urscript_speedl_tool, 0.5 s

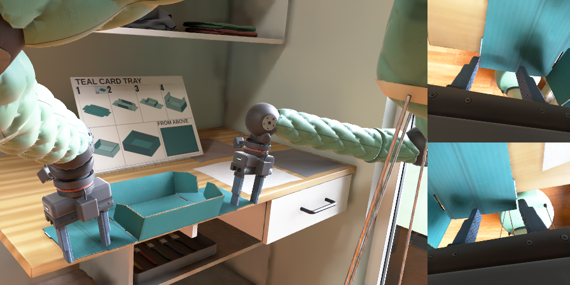R 110 405 1005, -13 99 -11, 73 17 66, 64. L -210 404 715, 12 99 12, 73 -17 66, 64. Base. Camera 1221, 2 25 97, 100 -7 0

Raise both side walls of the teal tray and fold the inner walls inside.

speedl(in_tool([-0.001, 0.004, 0.006, 0.31, -0.01, 0.00]), a=5) # right
rq_move(116) # right
speedl(in_tool([0.000, -0.005, 0.007, -0.31, -0.01, 0.00]), a=5) # left
rq_move(116) # left
set_base([0.000, 0.000, 0.000])
